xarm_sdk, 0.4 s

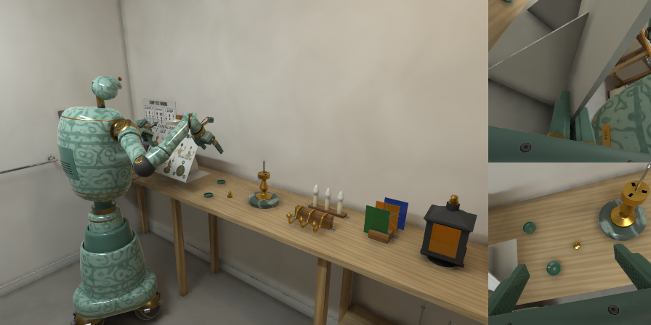R 337 -555 306, 64 1 -77, 1 -100 -1, 110. L 382 29 227, -27 -83 -49, -87 -1 50, 3. Base. Camera -731 -1665 726, 73 61 -31, 64 -77 -1
right.set_servo_cartesian([336.7, -555.4, 306.0, -179.6, -39.5, 0.0])
right.set_gripper_position(850)
left.set_servo_cartesian([382.1, 28.7, 226.9, 134.1, -45.8, -52.8])
left.set_gripper_position(22)
base.move(0.0, 0.0, 0.0)

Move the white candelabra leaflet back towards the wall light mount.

right.set_servo_cartesian([336.7, -555.3, 305.9, -179.6, -39.5, 0.0])
left.set_servo_cartesian([395.7, 9.0, 155.0, 133.4, -46.4, -52.3])
left.set_gripper_position(0)
